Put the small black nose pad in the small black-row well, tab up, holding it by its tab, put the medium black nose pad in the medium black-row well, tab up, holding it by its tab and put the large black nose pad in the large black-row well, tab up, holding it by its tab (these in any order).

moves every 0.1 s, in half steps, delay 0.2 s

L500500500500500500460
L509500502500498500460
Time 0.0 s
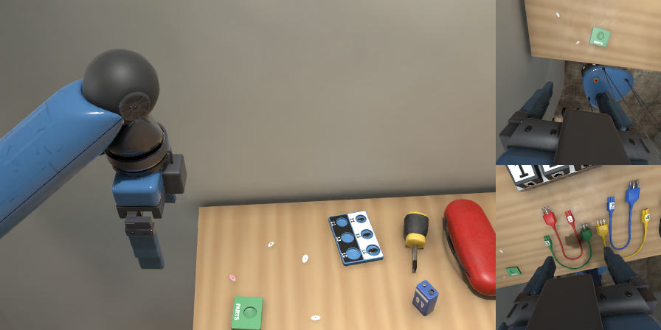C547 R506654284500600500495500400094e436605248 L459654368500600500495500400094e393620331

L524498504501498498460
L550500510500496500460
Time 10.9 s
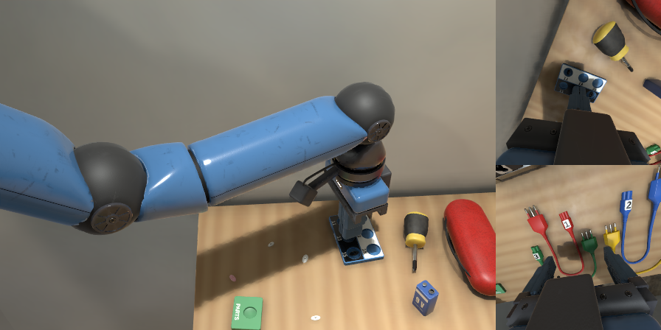C547 R506675284500600500495500400094e435625248 L524684387500600500535500406000e451619356

L500506500
L500504500
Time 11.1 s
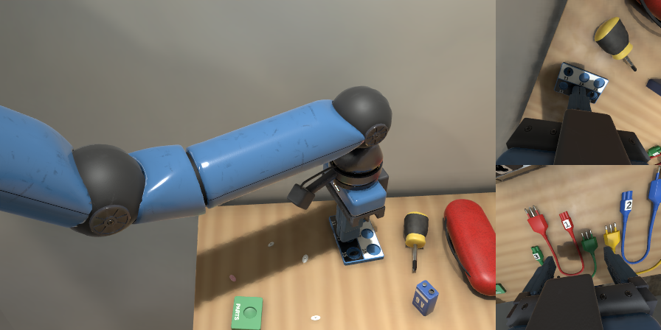C547 R506675284500600500495500400094e435625248 L523685387500600500535500406000e450619356

hold
hold
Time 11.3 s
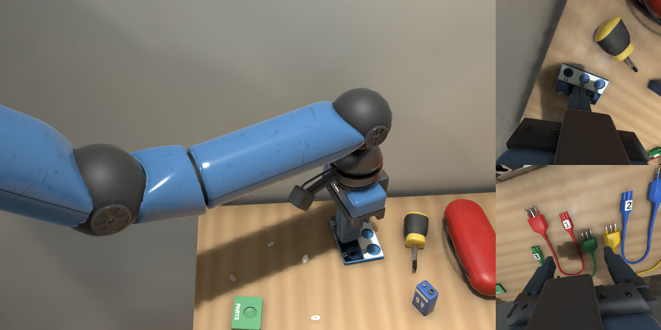C547 R506675284500600500495500400094e435625248 L523686387500600500535500406000e450619356

L500500500500500500510
L500500500500500500509
hold
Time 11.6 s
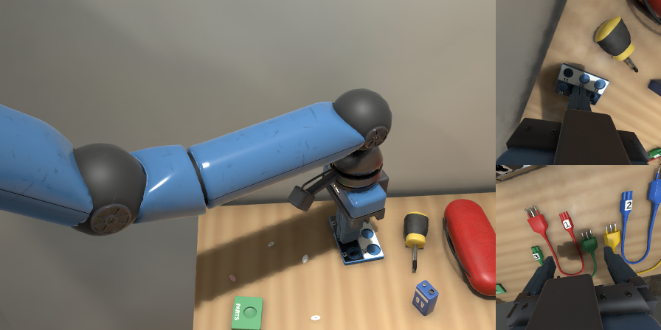C547 R506675284500600500495500400094e435625248 L523686388500600500535500406000e450619356

hold
hold
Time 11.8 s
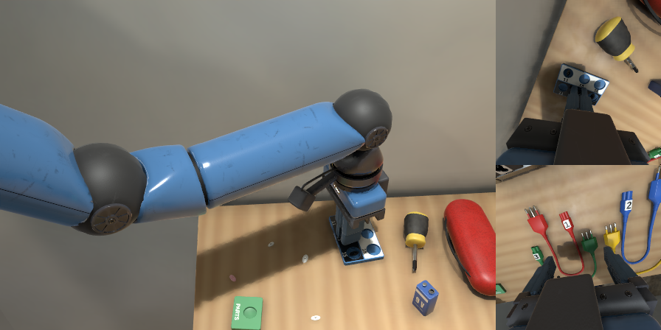C547 R506675284500600500495500400094e435625248 L523686388500600500535500406010e451619356

hold
hold
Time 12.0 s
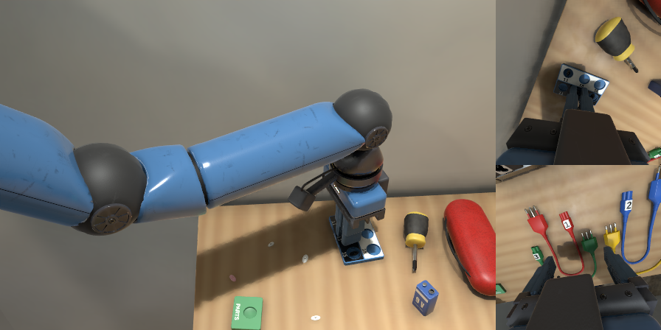C547 R506675284500600500495500400094e435625248 L523686388500600500535500406008e451619356

hold
L499492498
L500488500
L504488507500506500500
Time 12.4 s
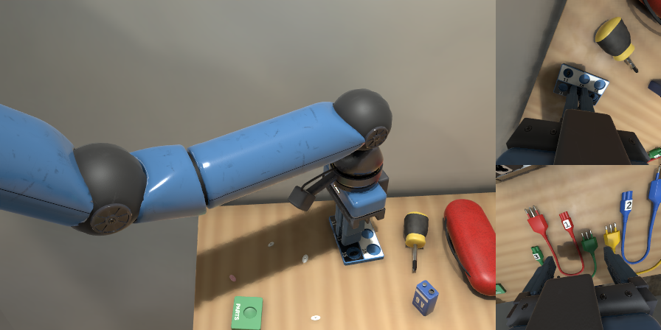C547 R506675284500600500495500400094e435625248 L523685387500600500535500406008e450619356

L510488514500512500500
L516492523500518500500
